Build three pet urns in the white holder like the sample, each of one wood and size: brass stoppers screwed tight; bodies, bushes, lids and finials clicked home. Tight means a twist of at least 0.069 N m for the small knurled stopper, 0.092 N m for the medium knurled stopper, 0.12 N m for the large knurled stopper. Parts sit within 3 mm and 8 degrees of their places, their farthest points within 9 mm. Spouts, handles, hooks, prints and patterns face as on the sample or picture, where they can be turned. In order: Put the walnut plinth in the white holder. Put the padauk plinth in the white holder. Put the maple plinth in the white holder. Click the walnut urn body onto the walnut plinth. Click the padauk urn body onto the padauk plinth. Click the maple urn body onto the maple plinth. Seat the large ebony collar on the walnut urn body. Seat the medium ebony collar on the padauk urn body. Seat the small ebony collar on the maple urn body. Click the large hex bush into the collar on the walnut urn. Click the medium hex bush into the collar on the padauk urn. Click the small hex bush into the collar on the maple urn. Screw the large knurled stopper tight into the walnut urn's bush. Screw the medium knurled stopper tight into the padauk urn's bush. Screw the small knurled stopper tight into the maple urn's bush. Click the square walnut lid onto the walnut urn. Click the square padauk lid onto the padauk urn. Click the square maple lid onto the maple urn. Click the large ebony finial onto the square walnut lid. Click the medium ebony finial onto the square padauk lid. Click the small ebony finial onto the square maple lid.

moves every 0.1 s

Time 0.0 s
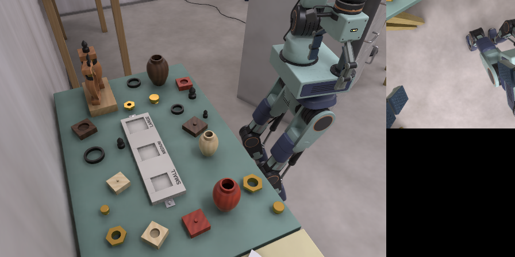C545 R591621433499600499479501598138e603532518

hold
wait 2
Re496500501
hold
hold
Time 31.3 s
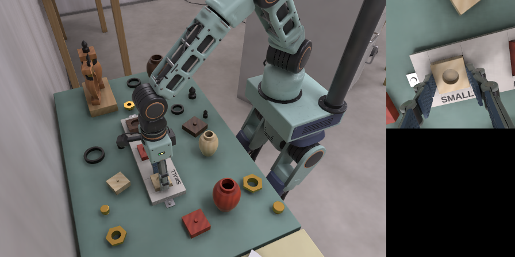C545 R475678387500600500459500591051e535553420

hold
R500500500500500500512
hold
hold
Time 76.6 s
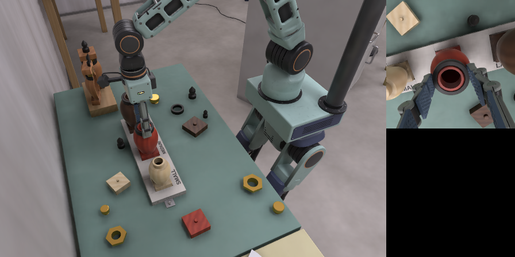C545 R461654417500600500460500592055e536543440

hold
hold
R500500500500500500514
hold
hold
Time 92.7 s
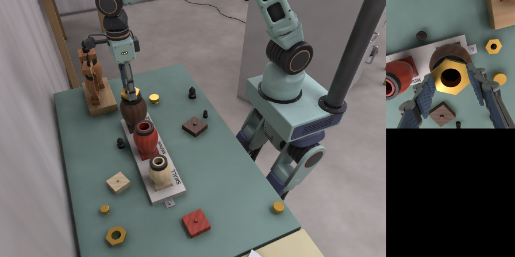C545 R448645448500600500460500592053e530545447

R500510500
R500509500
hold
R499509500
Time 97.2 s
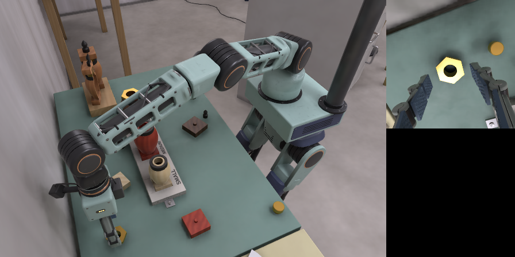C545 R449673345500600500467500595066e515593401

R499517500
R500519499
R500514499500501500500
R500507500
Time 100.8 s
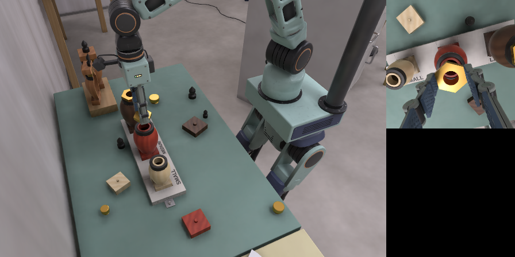C545 R462641417500600500460500592045e541541440

hold
R500500500500499500500
hold
hold
R500507500
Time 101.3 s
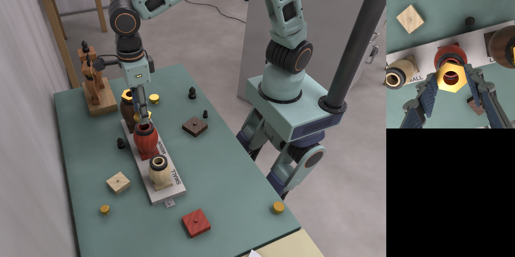C545 R462642417500600500460500591045e541541440

R499515500500501500500
R499516500
R499513500
R500511500
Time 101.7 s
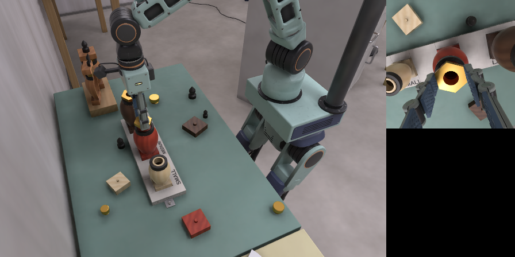C545 R461648417500600500460500592045e539542438

R500511500
R500510500
R500509500
R500509500
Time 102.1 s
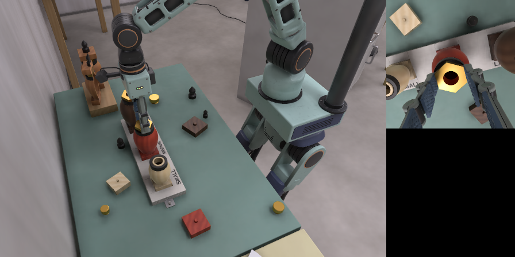C545 R461651417500600500460500592045e538543438

hold
hold
R500504500
R500501500500500500513
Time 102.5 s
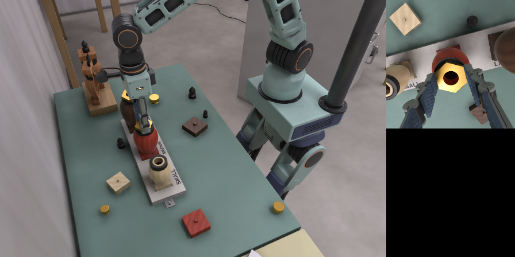C545 R461651417500600500460500592045e538543438

R500500500
hold
hold
hold
hold
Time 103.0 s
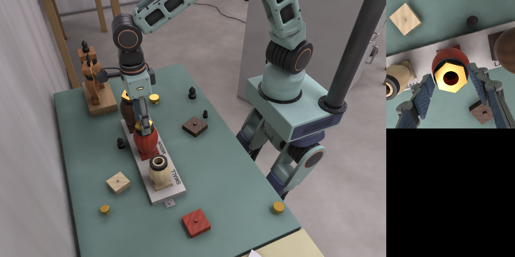C545 R461651417500600500460500592058e538543438

R499490502
R498481506
R493479518500499500500
R488483531500498500500
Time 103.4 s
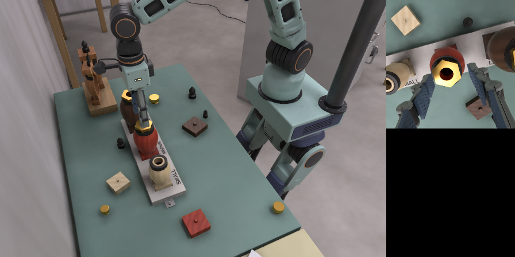C545 R460644420500600500460500592058e539542440

R484487542499496501500
R482489546499494501500
R482490549499493501500
R481491549499493502500
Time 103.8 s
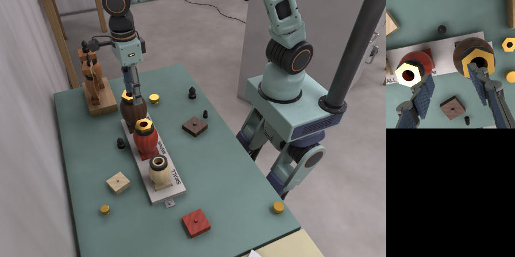C545 R452639439499600499453501588058e536541447

R481491550499493503500
R481493550499493502500
R481500550499493502500
R482510547500494502500
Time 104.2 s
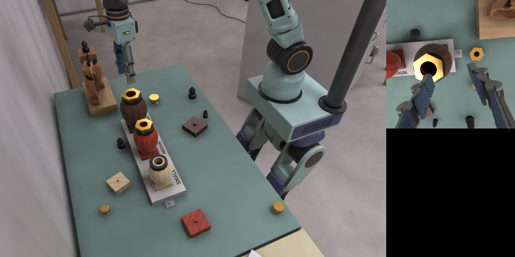C545 R445636459496600496444501583058e530543454

R485523540500494502500e480511510
R488536533499493502500e478513509
R492546521499493502500
R495551512499494502500
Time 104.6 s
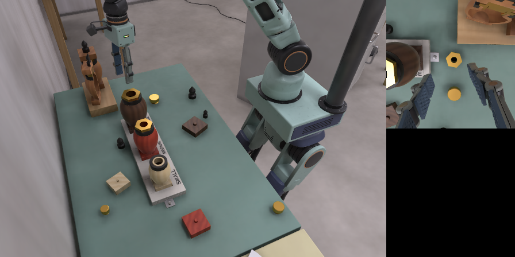C545 R438651476495600494435501576058e521549458

R498550504499495502500
R500545500500497502500
R501535499
R501522500
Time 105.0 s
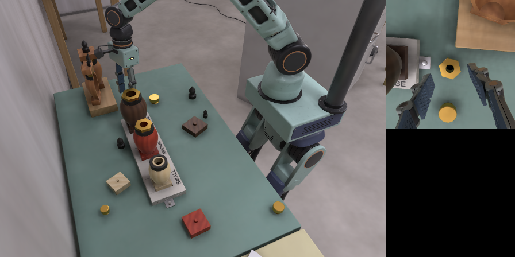C545 R438670477493600493431500573058e514554460

R500510500
R500503500500499500500
hold
hold
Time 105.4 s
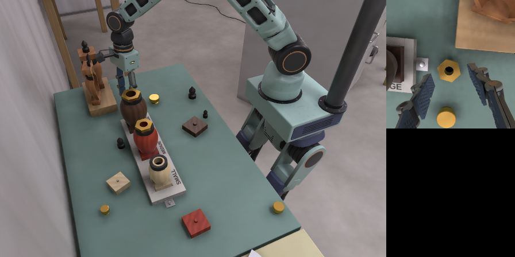C545 R438673477493600493431500572058e513555460

R500508498
R499517496500501500500
R499519497
R500514499
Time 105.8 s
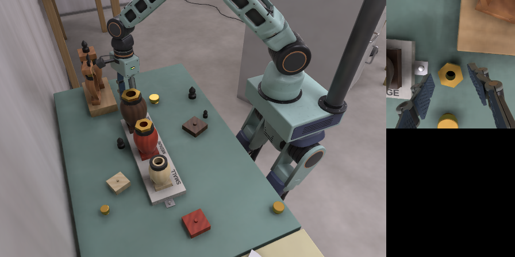C545 R438679476493600493431500573058e510557460

R501507500
hold
hold
R500500500500500501468
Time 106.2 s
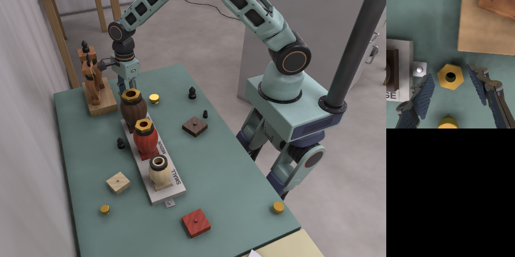C545 R438680476493600493431500573058e510558460

hold
hold
hold
hold
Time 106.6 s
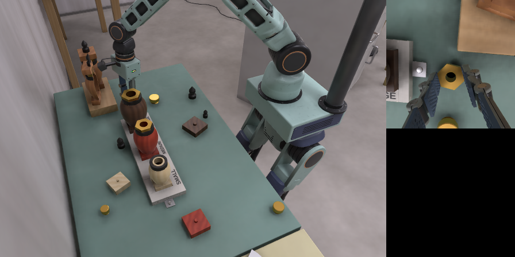C545 R438681476492599493431500573038e510558460

hold
hold
hold
R500489500
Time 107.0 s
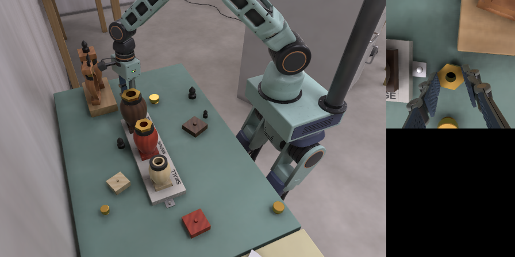C545 R438680476492599493431500573037e510558460

R500477500
R499462500500498500500
R500453500500496499500
R500447499500494499500e519485497
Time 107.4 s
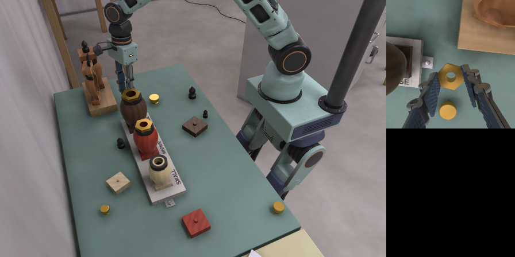C545 R438663476493599493429500570037e516552460

R502447497500493500500
R504449490500491500500
R507451482500490500500
R512461470500490499500
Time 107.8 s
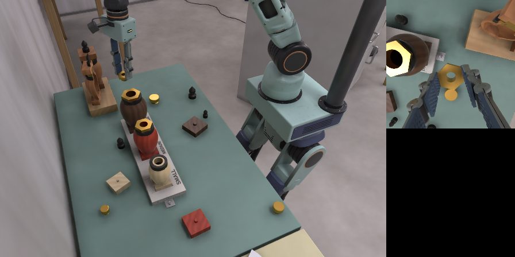C545 R440641470493599492420499560037e526545459

R516471461499490499500
R518485455500490500500
R519494451500490500500
R520501450500490499500
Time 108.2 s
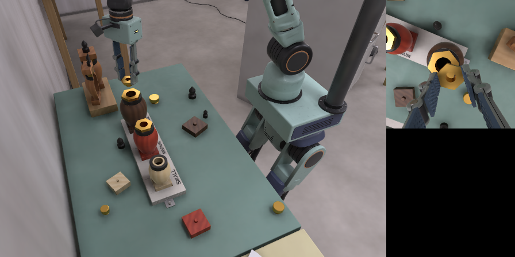C545 R447635453494599492413499549037e535540455

R520504450499490499500
R520505451499490500500
R520505450499490500500
R519505451500490500500
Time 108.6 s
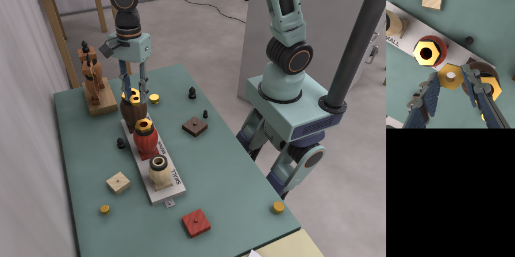C545 R457637428496599490406500533037e541539452

R520505451500490499500
R520505450499490499500
R520505450499490500500
R520506451500491500500
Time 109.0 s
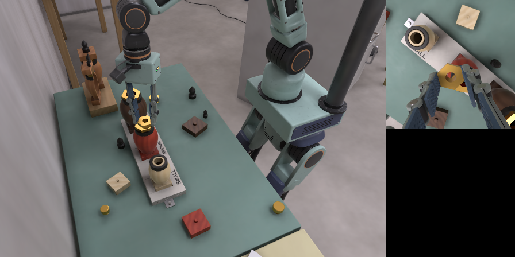C545 R466640406498599490402500518037e543539447

R520505453500492500500
R518505456499495500500
R514506463499497500500
R509510475e499504487
